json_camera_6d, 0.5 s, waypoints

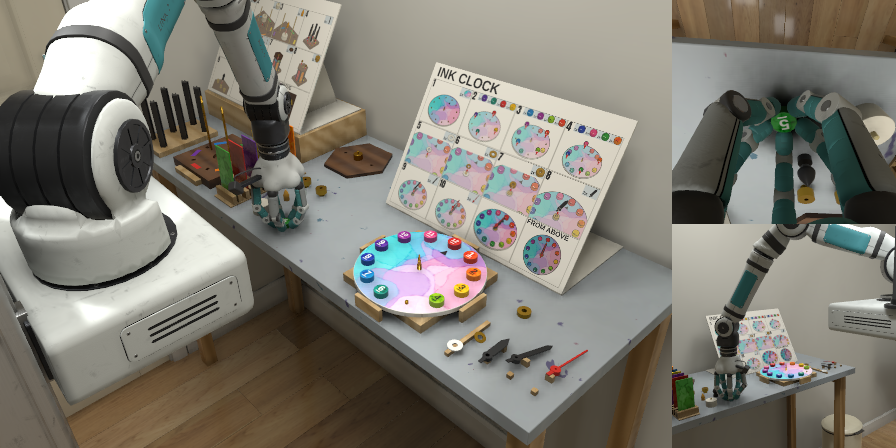R -105 -9 1305, 8 83 55, 18 -55 81, 22, tips 0 -19 147, 18 -6 147, 11 15 147, -11 16 147, -18 -6 148. Base. Camera 721, -7 -83 -55
{"arm": {"position": [-0.105, -0.009, 1.305], "rotation": [-0.980, -0.039, 0.195, 0.184, -0.554, 0.812], "gripper": 0.022, "thumb": [0.000, -0.019, 0.147], "index": [0.018, -0.006, 0.147], "middle": [0.011, 0.015, 0.147], "ring": [-0.011, 0.016, 0.147], "little": [-0.018, -0.006, 0.148]}, "base": [0.000, 0.000, 0.000]}

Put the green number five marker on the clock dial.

{"arm": {"position": [-0.105, -0.009, 1.305], "rotation": [-0.980, -0.039, 0.196, 0.184, -0.552, 0.813], "gripper": 0.003, "thumb": [0.000, 0.007, 0.129], "index": [-0.017, 0.005, 0.119], "middle": [-0.010, -0.014, 0.120], "ring": [0.010, -0.014, 0.120], "little": [0.017, 0.005, 0.120]}, "base": [0.000, 0.000, 0.000]}
